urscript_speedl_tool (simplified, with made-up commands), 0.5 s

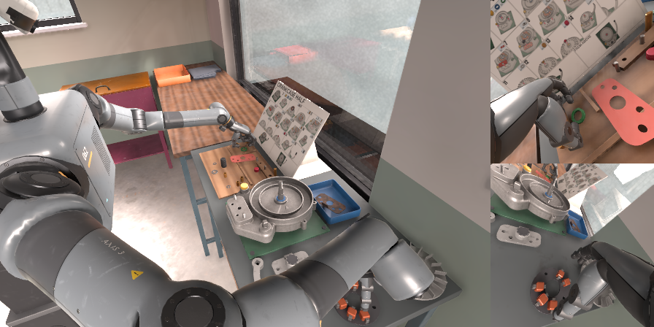R 226 601 351, 1 100 -2, 23 2 97, 96, tips 17 -13 122, 29 106 123, 6 107 125, -13 40 66. L -59 680 1103, -1 100 0, -97 -1 -23, 24, tips 17 -18 107, 26 -74 109, 6 -44 75, -13 -40 67. Base. Camera 702, -5 58 82, 100 8 0

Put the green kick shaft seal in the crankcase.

right: speedl(in_tool([0.000, 0.000, 0.000, 0.00, 0.00, 0.00]), a=5)
right: rq_move(0)
right: set_thumb([0.000, 0.000, 0.000])
right: set_index([0.000, 0.000, 0.000])
right: set_middle([0.000, 0.000, 0.000])
right: set_ring([0.000, 0.000, 0.000])
left: speedl(in_tool([0.001, 0.003, 0.023, 0.00, 0.00, 0.00]), a=5)
left: rq_move(192)
left: set_thumb([0.000, 0.000, 0.000])
left: set_index([0.000, 0.000, 0.000])
left: set_middle([0.000, 0.000, 0.000])
left: set_ring([0.000, 0.000, 0.000])
set_base([0.000, 0.000, 0.000])
